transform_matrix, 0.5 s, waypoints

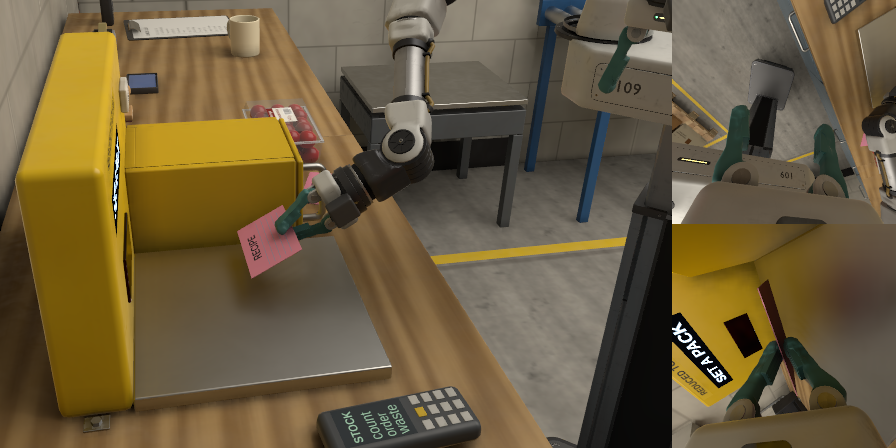R 405 -470 971, 63 -59 -50, -37 34 -86, 1. L 336 -59 1236, 0 0 -100, 0 -100 0, 72. Camera 1154 65 1486, -75 -46 -48, -53 85 3
right matrix: -0.678 -0.372 0.634 0.405 -0.735 0.340 -0.587 -0.470 0.003 -0.864 -0.504 0.971; gripper: 0.001
left matrix: 1.000 0.000 -0.001 0.336 0.000 -1.000 0.002 -0.059 -0.001 -0.002 -1.000 1.236; gripper: 0.072

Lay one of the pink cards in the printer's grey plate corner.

right matrix: -0.705 -0.347 0.619 0.473 -0.709 0.345 -0.615 -0.560 0.000 -0.872 -0.489 0.949; gripper: 0.000
left matrix: 1.000 0.001 -0.002 0.336 0.001 -1.000 0.002 -0.060 -0.002 -0.002 -1.000 1.236
